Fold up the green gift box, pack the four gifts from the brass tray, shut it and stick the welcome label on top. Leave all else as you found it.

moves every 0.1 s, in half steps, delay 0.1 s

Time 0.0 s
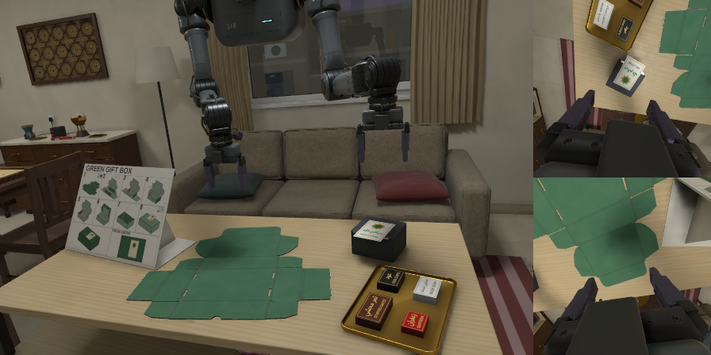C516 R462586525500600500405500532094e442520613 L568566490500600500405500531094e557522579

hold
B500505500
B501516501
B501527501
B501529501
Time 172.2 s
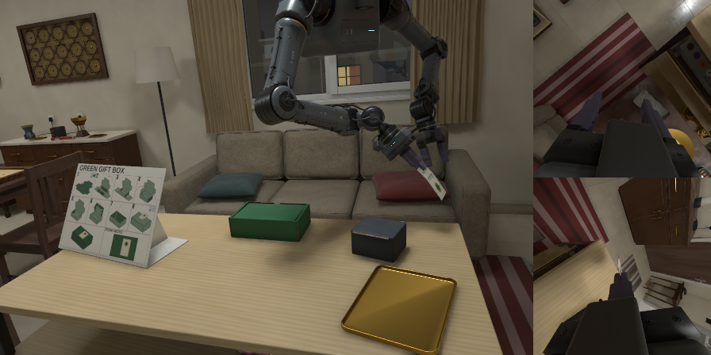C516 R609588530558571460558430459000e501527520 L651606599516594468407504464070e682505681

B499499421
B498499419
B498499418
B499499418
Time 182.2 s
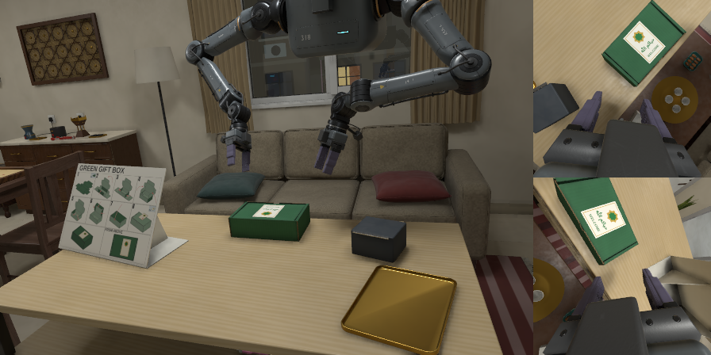C516 R466587583493581442446448434070e432484673 L536586549460591487478504598070e635518518

hold
hold
hold
hold
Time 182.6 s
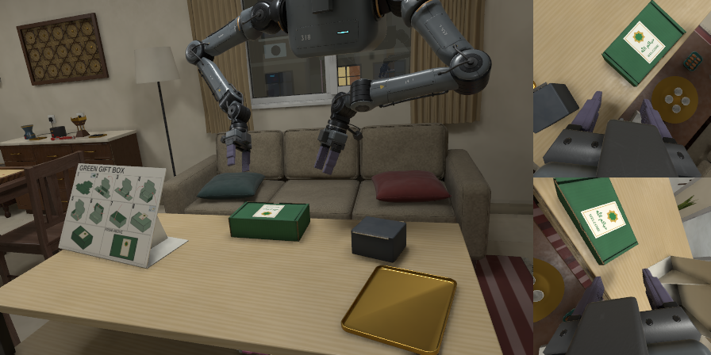C516 R466587583493581442446448434070e432484673 L536586549460591487478504598070e635518518

done
